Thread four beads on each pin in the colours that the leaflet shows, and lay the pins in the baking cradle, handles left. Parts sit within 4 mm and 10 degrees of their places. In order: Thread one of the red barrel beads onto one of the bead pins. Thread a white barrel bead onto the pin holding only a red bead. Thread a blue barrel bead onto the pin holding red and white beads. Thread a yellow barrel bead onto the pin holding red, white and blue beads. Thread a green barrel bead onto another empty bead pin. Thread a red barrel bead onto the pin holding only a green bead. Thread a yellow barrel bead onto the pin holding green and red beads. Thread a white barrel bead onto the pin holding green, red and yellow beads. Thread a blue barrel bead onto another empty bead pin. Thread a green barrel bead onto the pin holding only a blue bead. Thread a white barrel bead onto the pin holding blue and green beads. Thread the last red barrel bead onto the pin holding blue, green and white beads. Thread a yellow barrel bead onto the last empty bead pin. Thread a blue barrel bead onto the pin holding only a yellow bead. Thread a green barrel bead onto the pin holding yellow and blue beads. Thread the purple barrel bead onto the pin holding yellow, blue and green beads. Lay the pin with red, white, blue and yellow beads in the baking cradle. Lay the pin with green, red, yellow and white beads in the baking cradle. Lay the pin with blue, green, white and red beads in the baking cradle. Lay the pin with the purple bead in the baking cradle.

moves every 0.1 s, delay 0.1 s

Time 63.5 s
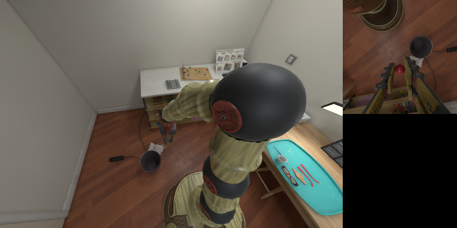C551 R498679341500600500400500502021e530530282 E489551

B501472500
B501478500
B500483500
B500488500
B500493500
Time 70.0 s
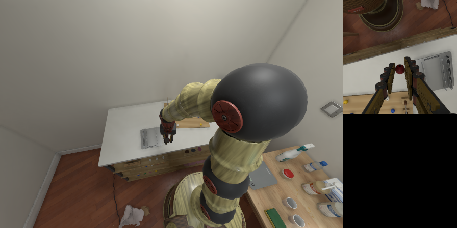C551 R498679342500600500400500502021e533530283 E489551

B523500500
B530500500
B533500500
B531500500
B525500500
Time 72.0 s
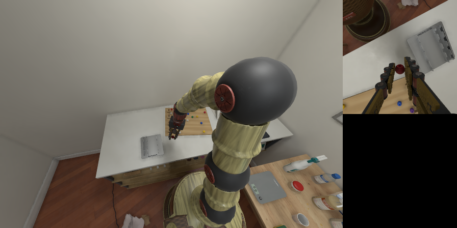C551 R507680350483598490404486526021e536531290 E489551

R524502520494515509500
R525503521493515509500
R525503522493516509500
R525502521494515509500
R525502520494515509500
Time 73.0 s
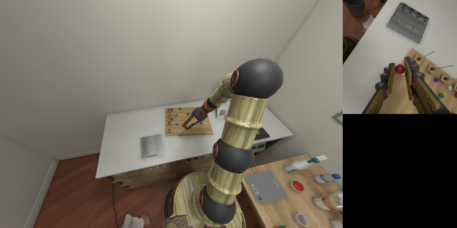C551 R532684374444582488444473578021e557544317 E489551

R523503520493515509500
R522505520493515509500
R521508520494516509500
R520511520494516509500
R517514519494516509500
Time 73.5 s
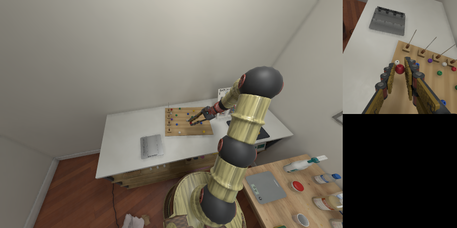C551 R544688385428569497474477594021e571555327 E489551

R514518518494516510500
R510521516494516510500
R508524515493516509500
R504526513493516509500
R501528510494516509500
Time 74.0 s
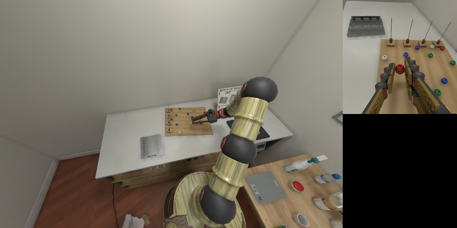C551 R551700395417555511505488599021e583570337 E489551

R498529508494516509500
R497528506494515508500
R496524504497509505500
R496517502
R496508500500501500500
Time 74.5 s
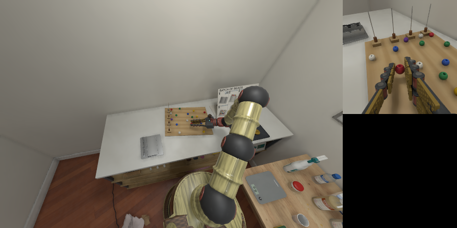C551 R550715399414545525528500596021e591585344 E489551

hold
hold
hold
hold
hold
hold
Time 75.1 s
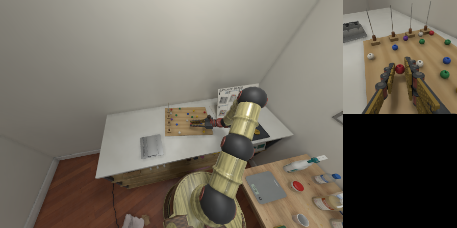C551 R549716400415545526529500596021e591587345 E489551

R498498499
hold
hold
hold
R499508499
R499516499
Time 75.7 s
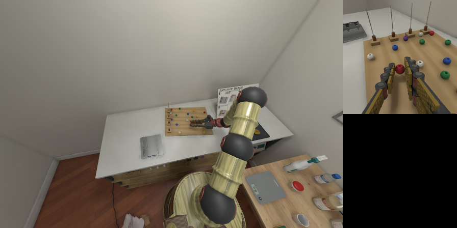C551 R549716400415545526529500596021e591587346 E489551

R499516499
R500510500
R500504499
R499500498500500500515
hold
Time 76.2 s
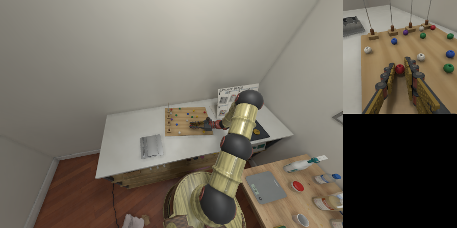C551 R549723400414545526529500596021e592593348 E489551

hold
hold
hold
hold
hold
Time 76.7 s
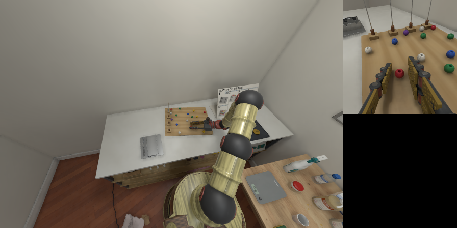C551 R549723400414545525528500596036e592593348 E489551

hold
R499498499
R499491499
R499484499500500498500
R499485499499498492500
R499491499498496486500
R499495500498495482500
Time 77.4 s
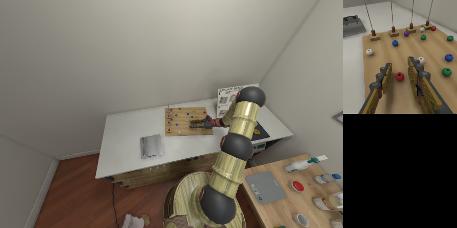C551 R549719400418552523527499596036e589587346 E489551

R499496500497495481500
R500496500497495481500
R499497499498495482500
R499497499498495482500
R499497499497495481500
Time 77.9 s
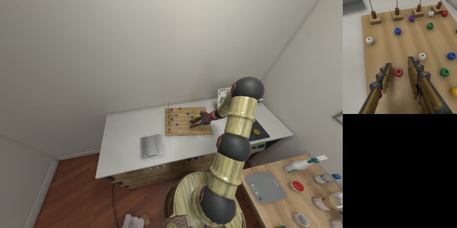C551 R549718400438577514517496599036e577573342 E489551

R499497499497496481500
R498497499498496481500
R499497499498495481500
R499497499497495482500
R499499498497495482500
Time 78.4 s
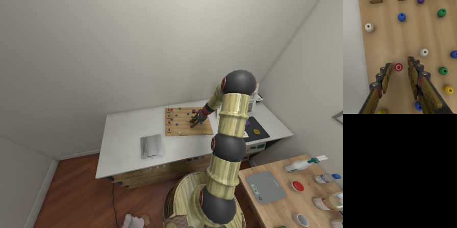C551 R550717400467594506506496600036e563564339 E489551

R498499498497495481500
R498499498497495481500
R498499499498496482500
R499499499499498489500
hold
